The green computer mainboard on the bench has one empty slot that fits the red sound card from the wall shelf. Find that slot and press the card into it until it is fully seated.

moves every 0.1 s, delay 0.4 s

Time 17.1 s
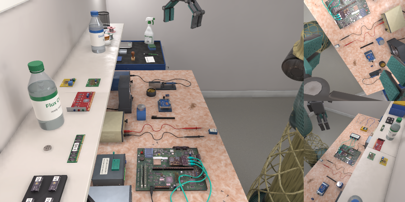C534 R529561464500600500427500568112e635482410

hold
R498501498500501500500
R493503494500502501460
R485506488499504502460
R476509482499507502460e483509490
R467513476499509503471e476514485
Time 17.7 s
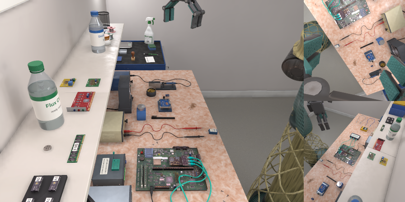C534 R529561464500600500427500568112e635482410

R458517469498511504500e471518482
R454519465498513504500e469520482
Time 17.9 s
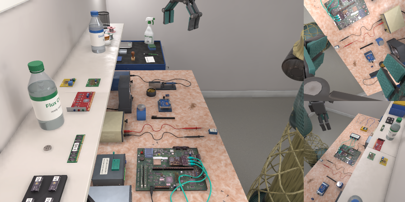C534 R526562461499600500429499570078e633483409

R453520464498514504500e469522482
R452520464498513505500e469524483
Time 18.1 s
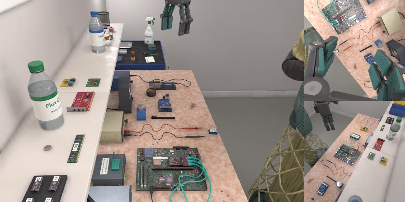C534 R519565456497600499434498575056e628486405

R452519464497513505500e470525483
R452519464497514505500e470526484
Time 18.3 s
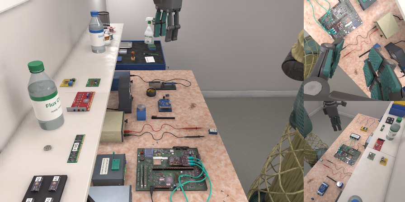C534 R509569449494600498442498581050e621490401

R452520464498514505500e471527485
R452520464498513505500e471529486
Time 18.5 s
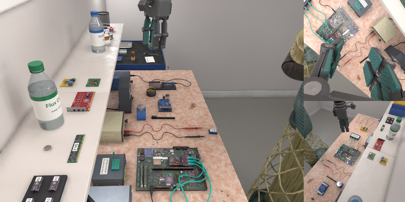C534 R498573441491600498450497587050e614496398

R452519464497513506500e471531487
R453519465497513506500e472532488
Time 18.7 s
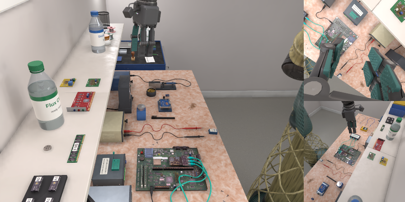C534 R488578434488599497460497592050e607501394

R454519466498513505500e472532490
R458516468498512505500e474530492
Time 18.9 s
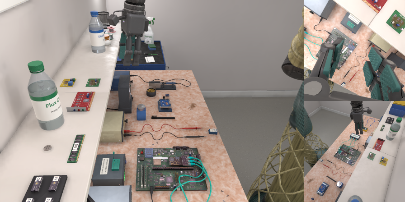C534 R477582426485599498469497595050e600508391

R465513473498510504500e479526495
R475509481498508504500e484519497
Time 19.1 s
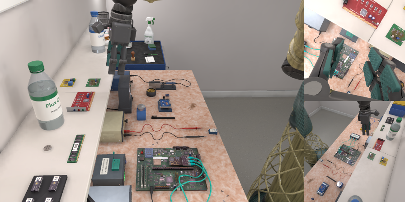C534 R466587418481598498479498598050e593515388

R484505489499505503500
R493502494499502502500
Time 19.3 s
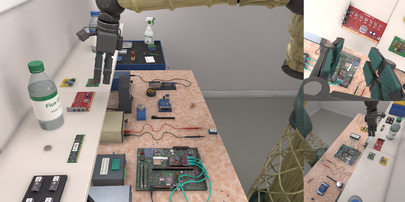C534 R457591411478598499488498599050e587522386

hold
hold
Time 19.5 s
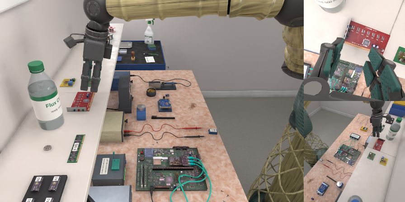C534 R450593407476597499495499600050e583527386

hold
R500499500
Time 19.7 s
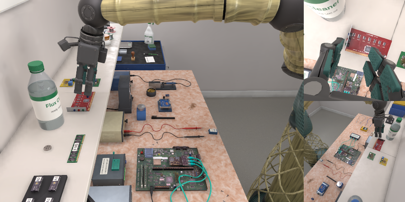C534 R448594405475597499497500600050e582529386

R499500499500500500484
R497503498
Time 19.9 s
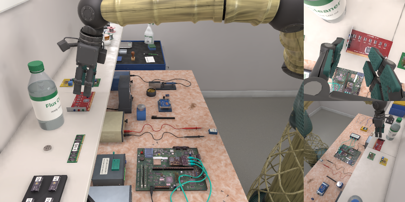C534 R449594405474597499497500600050e582528386

R494507497
R490514494
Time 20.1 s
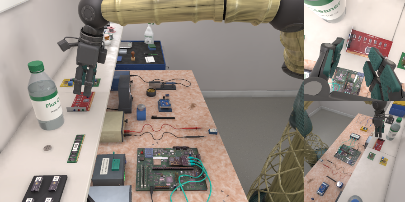C534 R448594405474597499497500600050e582528386

R486519492
R487521492
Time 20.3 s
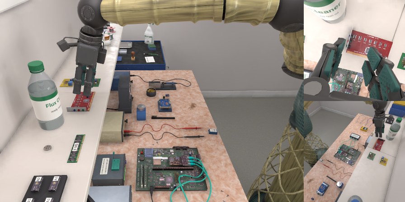C534 R448595405474597499497500600033e581529386

R490519494e491515498
R495517497
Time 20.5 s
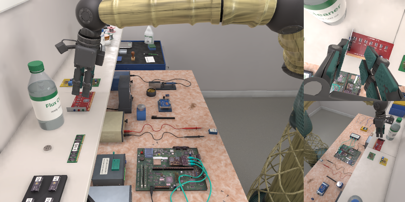C534 R446597404474597499497500600034e579531386

R499513499
R501510500
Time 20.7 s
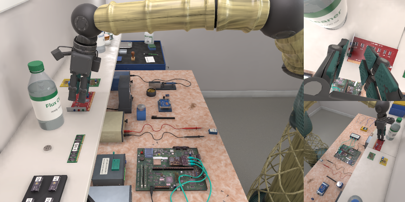C534 R442602402475597499497500600034e576534387

R501506500
hold
